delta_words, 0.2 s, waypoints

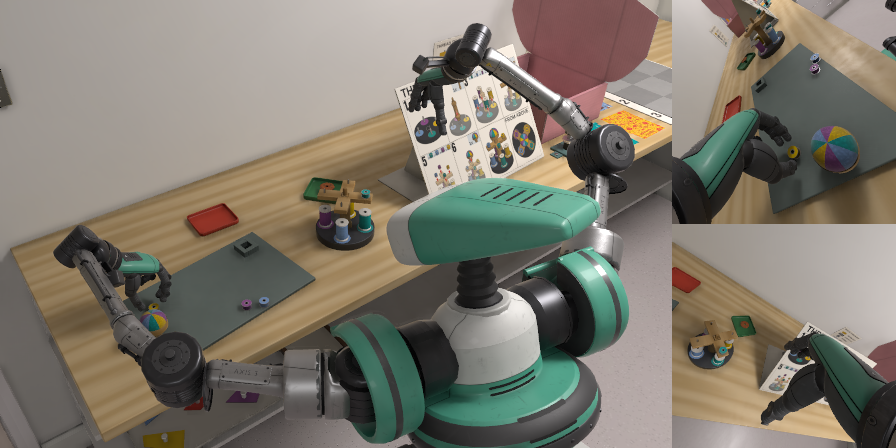R 193 638 1211, 0 100 0, -42 0 91, 96, tips 15 -12 123, 21 106 124, 4 106 125, -13 107 122, -28 104 102. L -393 919 948, 0 100 0, -72 0 -69, 30, tips 14 -24 125, 24 -69 125, 6 -69 126, -10 -40 66, -21 -40 59. Base. Camera 960, 0 61 80, 100 1 0

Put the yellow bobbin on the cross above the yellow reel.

L right 1 down 5t500500500i500500500m500500500r500500499l500500500 B500500500
